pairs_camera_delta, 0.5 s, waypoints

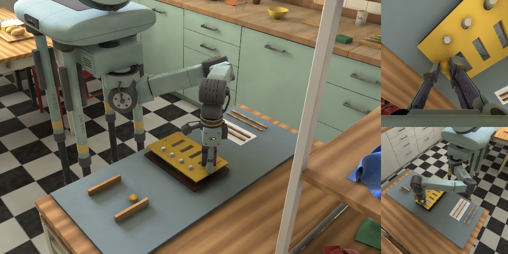R 57 113 1143, -1 85 53, -4 -53 85, 22. Base. Camera 770, 1 -85 -53

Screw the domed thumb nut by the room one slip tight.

position x=+0 y=-1 z=+0 rotation rx=+0.3 ry=+10.9 rz=+6.8 grip=-22 | base forward=+0 left=+0 turn_left=+0.0
